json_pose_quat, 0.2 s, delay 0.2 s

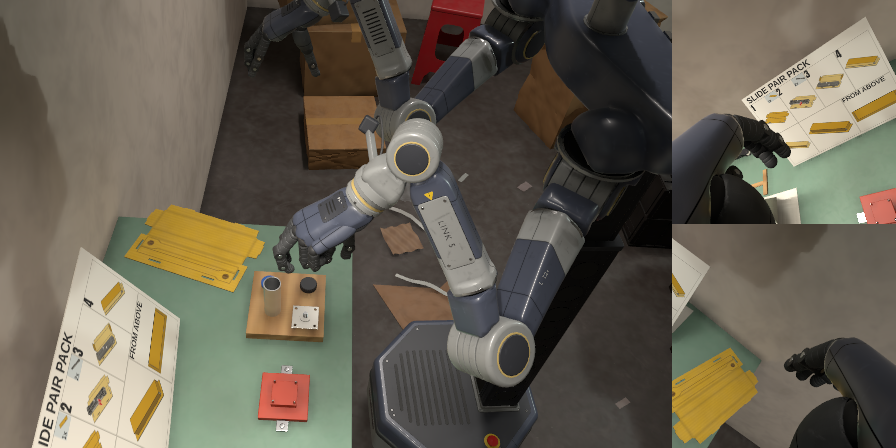R 541 -116 519, 0 0 -100, 100 0 0, 96, tips 15 -12 123, 21 106 124, 4 106 125, -13 107 122, -28 104 102. L 493 289 472, 0 0 -100, -98 -18 0, 72, tips 15 -3 124, 24 -91 125, 6 -90 125, -10 -40 66, -21 -39 60. Base. Camera 546 842 1173, -9 -66 -75, -100 6 7
{"right": {"position": [0.541, -0.116, 0.519], "rotation": [0.000, 0.707, 0.707, -0.002], "gripper": 0.096, "thumb": [0.015, -0.012, 0.123], "index": [0.021, 0.106, 0.124], "middle": [0.004, 0.106, 0.125], "ring": [-0.013, 0.107, 0.122], "little": [-0.028, 0.104, 0.102]}, "left": {"position": [0.493, 0.289, 0.472], "rotation": [0.002, 0.768, -0.640, -0.001], "gripper": 0.072, "thumb": [0.015, -0.003, 0.124], "index": [0.024, -0.091, 0.125], "middle": [0.006, -0.090, 0.125], "ring": [-0.010, -0.040, 0.066], "little": [-0.021, -0.039, 0.060]}, "base": [0.000, 0.000, 0.000]}

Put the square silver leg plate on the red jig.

{"right": {"position": [0.542, -0.116, 0.519]}, "left": {"position": [0.493, 0.247, 0.390], "rotation": [-0.001, 0.846, -0.534, -0.001], "gripper": 0.068, "thumb": [0.015, -0.005, 0.124], "index": [0.024, -0.088, 0.125], "middle": [0.006, -0.088, 0.125], "ring": [-0.010, -0.040, 0.065], "little": [-0.021, -0.039, 0.059]}}
